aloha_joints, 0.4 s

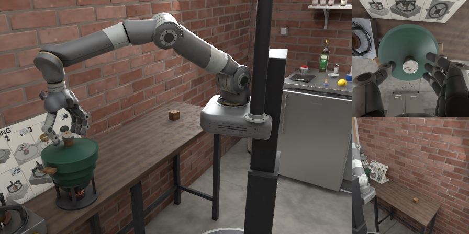R joints -54 50 -26 60 -8 91 109, 583 445 278, -2 -5 -100, -25 -97 5, 73, tips 0 -49 175, 30 47 178, 0 47 178, -30 47 178. Torso joints 905. Camera -157 1295 762, 32 -87 -37, -94 -34 -2
[-0.946, 0.879, -0.460, 1.050, -0.140, 1.583, 1.903, 0.48, 0.000, -0.049, 0.175, 0.030, 0.047, 0.178, 0.000, 0.047, 0.178, -0.030, 0.047, 0.178, 0.905]

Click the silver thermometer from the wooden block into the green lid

[-0.947, 0.878, -0.460, 1.051, -0.140, 1.581, 1.904, 0.33, 0.000, -0.037, 0.175, 0.030, 0.035, 0.178, 0.000, 0.035, 0.178, -0.030, 0.035, 0.178, 0.905]
